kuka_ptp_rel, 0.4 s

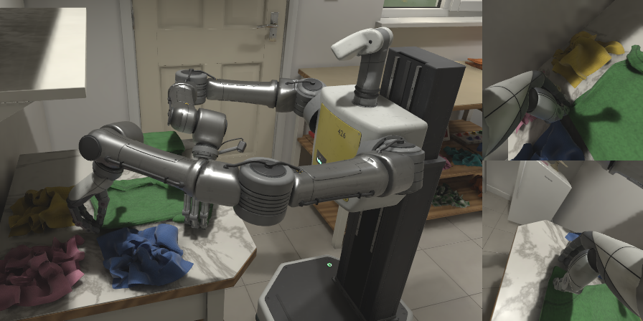R joints 85 40 -66 104 -102 56 -157, 526 92 821, 4 8 -100, 47 88 9, 37, tips 14 25 134, 25 78 135, 6 78 135, -11 76 132. L joints 92 36 -72 56 -101 73 -144, 775 60 830, -17 2 -99, -98 8 17, 0, tips 18 -48 133, 25 -61 136, 6 -55 133, -11 -53 132. Torso joints 478. Base. Camera 730 913 1457, -29 -82 -49, -95 31 5

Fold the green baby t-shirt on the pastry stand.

R: PTP_REL {A1 -0.06, A2 -0.11, A3 -0.08, A4 0.03, A5 -0.21, A6 -0.05, A7 0.15}
R: GRIP(23.4)
R: SET_thumb({thumb_x 0.5, thumb_y 3.7, thumb_z 0.2})
R: SET_index({index_x 0.0, index_y -3.1, index_z 0.1})
R: SET_middle({middle_x 0.0, middle_y -2.9, middle_z -0.4})
R: SET_ring({ring_x 0.0, ring_y -1.4, ring_z 0.0})
